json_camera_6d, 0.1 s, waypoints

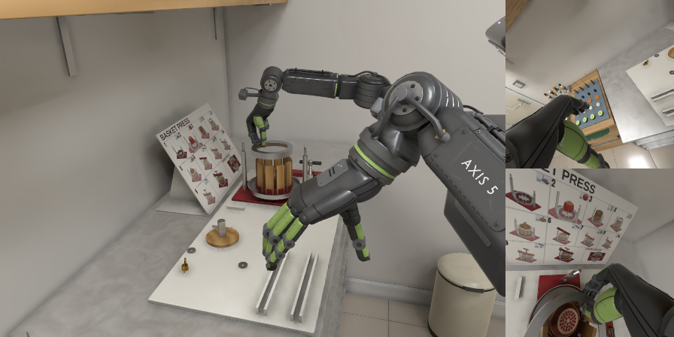R 24 -85 1322, 18 96 20, -56 -7 83, 10, tips 15 31 125, 23 56 126, 6 56 125, -11 43 56, -22 42 51. L 86 111 526, 4 92 39, 100 0 -10, 96, tips 15 12 123, 21 -106 124, 4 -106 125, -13 -107 122, -28 -104 102. Base. Camera 626, -4 -92 -39
{"right": {"position": [0.024, -0.085, 1.322], "rotation": [-0.811, 0.264, -0.522, -0.556, -0.069, 0.829], "gripper": 0.010, "thumb": [0.015, 0.031, 0.125], "index": [0.023, 0.056, 0.126], "middle": [0.006, 0.056, 0.125], "ring": [-0.011, 0.043, 0.056], "little": [-0.022, 0.042, 0.051]}, "left": {"position": [0.086, 0.111, 0.526], "rotation": [0.089, -0.395, 0.914, 0.995, -0.002, -0.098], "gripper": 0.096, "thumb": [0.015, 0.012, 0.123], "index": [0.021, -0.106, 0.124], "middle": [0.004, -0.106, 0.125], "ring": [-0.013, -0.107, 0.122], "little": [-0.028, -0.104, 0.102]}, "base": [0.000, 0.000, 0.000]}

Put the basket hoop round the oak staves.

{"right": {"position": [0.029, -0.086, 1.338], "rotation": [-0.806, 0.266, -0.529, -0.563, -0.066, 0.824], "gripper": 0.000, "thumb": [0.016, 0.048, 0.120], "index": [0.022, 0.048, 0.123], "middle": [0.005, 0.048, 0.122], "ring": [-0.010, 0.042, 0.056], "little": [-0.021, 0.041, 0.051]}, "left": {"position": [0.086, 0.111, 0.525], "rotation": [0.098, -0.388, 0.916, 0.994, 0.003, -0.105], "gripper": 0.096, "thumb": [0.015, 0.012, 0.123], "index": [0.021, -0.106, 0.124], "middle": [0.004, -0.106, 0.125], "ring": [-0.013, -0.107, 0.122], "little": [-0.028, -0.104, 0.102]}, "base": [0.000, 0.000, 0.000]}
